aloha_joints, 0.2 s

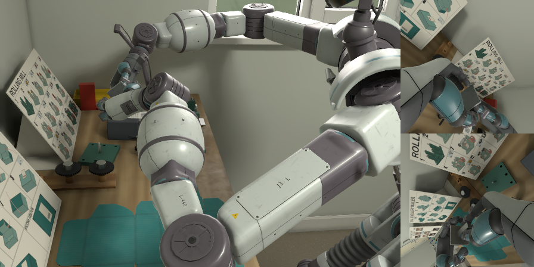R joints 113 50 -93 92 142 -54 76, 744 -61 262, -34 94 2, 43 17 -89, 0, tips 23 49 153, 33 75 157, 7 53 148. L joints 83 45 -60 124 34 -60 157, 733 -15 263, 39 -90 -19, -71 -43 56, 69, tips 21 -13 153, 33 -103 154, 9 -103 154. Torso joints 463. Base. Camera 295 1070 758, 16 -87 -47, -98 -21 5
[1.454, 0.779, -1.053, 2.170, 0.602, -1.045, 2.744, 0.58, 0.021, -0.013, 0.153, 0.033, -0.103, 0.154, 0.009, -0.103, 0.154, 1.965, 0.881, -1.625, 1.598, 2.486, -0.936, 1.332, 0.00, 0.023, 0.049, 0.153, 0.033, 0.075, 0.157, 0.007, 0.053, 0.148, 0.463, 0.000, 0.000, 0.000]

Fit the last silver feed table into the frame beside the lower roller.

[1.452, 0.779, -1.053, 2.170, 0.600, -1.043, 2.745, 0.58, 0.021, -0.013, 0.153, 0.033, -0.103, 0.154, 0.009, -0.103, 0.154, 1.964, 0.881, -1.624, 1.598, 2.488, -0.936, 1.331, 0.00, 0.028, 0.077, 0.141, 0.029, 0.045, 0.144, 0.007, 0.051, 0.148, 0.463, 0.000, 0.000, 0.000]
